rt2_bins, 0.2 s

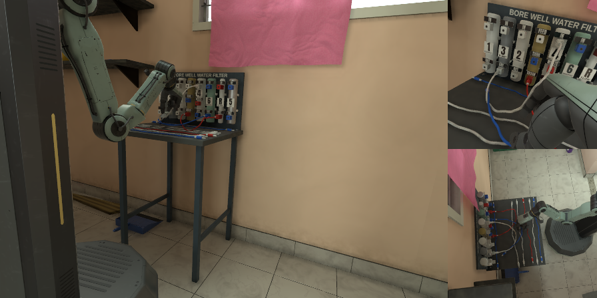R 588 -49 828, 23 39 -89, 97 -18 17, 16, tips 19 32 148, 20 81 150, 8 53 90, -13 48 80. Base. Camera -565 -648 887, 95 23 -20, 24 -97 5

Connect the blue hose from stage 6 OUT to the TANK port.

0 130 134 109 130 135 116 219 128 128 128 128 128 128 128 128 128 128 128 128 128 128 128
